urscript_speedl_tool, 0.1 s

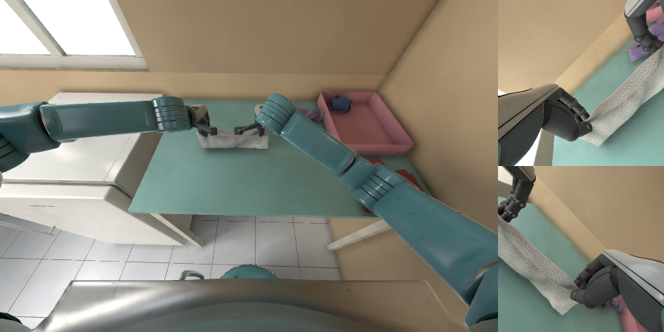R 39 404 436, 0 98 19, -4 -18 98, 5, tips 14 35 124, 19 54 126, 5 55 124. L -152 404 432, 0 98 18, -3 18 -98, 5, tips 16 -36 124, 22 -56 126, 5 -55 125. Base. Head 0 55. Camera 1333, 0 82 57, 100 0 0

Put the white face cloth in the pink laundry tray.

speedl(in_tool([0.001, 0.160, -0.143, -0.40, -0.02, -0.03]), a=5) # right
rq_move(255) # right
set_thumb([0.000, 0.000, 0.000]) # right
set_index([0.000, 0.000, 0.000]) # right
set_middle([0.000, 0.000, 0.000]) # right
speedl(in_tool([0.001, -0.165, -0.141, 0.40, 0.02, 0.02]), a=5) # left
rq_move(255) # left
set_thumb([0.000, 0.000, 0.000]) # left
set_index([0.000, 0.000, 0.000]) # left
set_middle([0.000, 0.000, 0.000]) # left
set_base([0.000, 0.000, 0.00])
set_head([0.00, 0.00])
